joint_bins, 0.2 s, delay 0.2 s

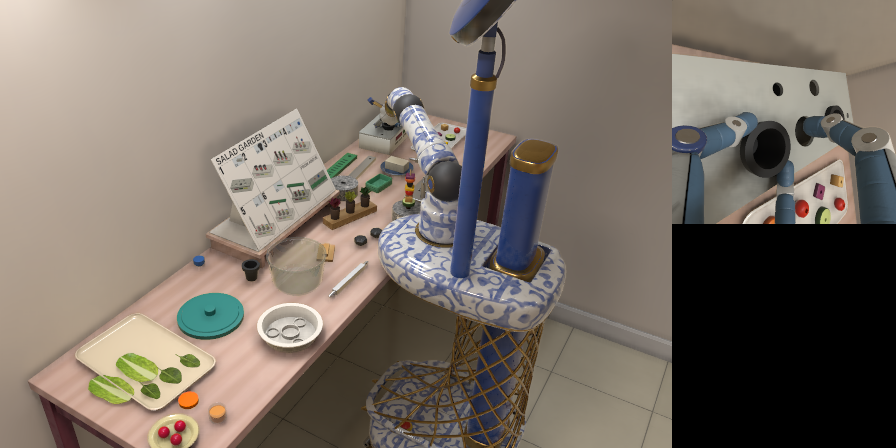R joints 40 72 -23 46 34 16 49, 587 -638 960, 44 -63 -64, -53 -76 38, 51, tips 0 -36 147, 25 14 146, -30 19 147. Torso joints 590. Base. Camera -552 1539 2074, 45 -71 -55, -84 -54 0

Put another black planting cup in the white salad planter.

128 128 128 128 128 128 128 92 128 127 128 129 129 128 127 129 128 128 128 128 128
